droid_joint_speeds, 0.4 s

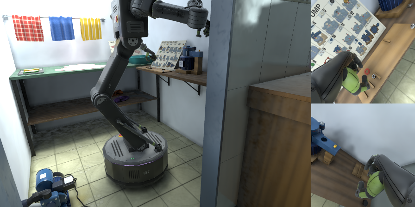R joints 63 50 -54 122 52 -89 52, 473 -183 1036, 0 0 -100, 99 14 0, 23, tips 17 21 106, 17 73 107, 6 44 74, -10 40 66, -21 39 60. L joints 12 99 -59 108 81 -6 2, 335 463 834, 0 1 -100, -96 27 0, 12, tips 18 -28 107, 18 -66 108, 7 -44 74, -10 -40 66, -21 -39 60. Torso joints 457. Base. Camera -329 -1296 1027, 35 88 -32, 93 -38 -3

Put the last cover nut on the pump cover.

[0.00, 0.00, 0.00, 0.00, 0.00, 0.00, 0.00, 0.75, 0.000, 0.000, 0.000, 0.000, 0.000, 0.000, 0.000, 0.000, 0.000, 0.000, 0.000, 0.000, 0.000, 0.000, 0.000, 0.27, -0.21, -0.39, -0.19, -0.80, 0.06, 0.69, 0.87, 0.000, 0.000, 0.000, 0.000, 0.000, 0.000, 0.000, 0.000, 0.000, 0.000, 0.000, 0.000, 0.000, 0.000, 0.000, 0.000, 0.000, 0.000, 0.000]
